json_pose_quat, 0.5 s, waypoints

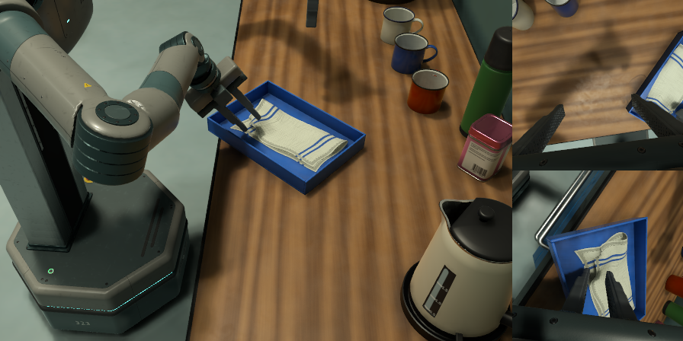R 532 -134 848, 47 29 -84, 72 43 55, 30. L 665 128 996, 0 0 -100, 0 -100 0, 128. Camera 633 -1077 1624, -6 71 -70, 100 8 0
{"right": {"position": [0.532, -0.134, 0.848], "rotation": [0.137, 0.474, 0.833, 0.250], "gripper": 0.030}, "left": {"position": [0.665, 0.128, 0.996], "rotation": [0.001, -1.000, -0.001, 0.001], "gripper": 0.128}}

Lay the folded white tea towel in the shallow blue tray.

{"right": {"position": [0.549, -0.124, 0.832], "rotation": [0.144, 0.458, 0.837, 0.263]}}
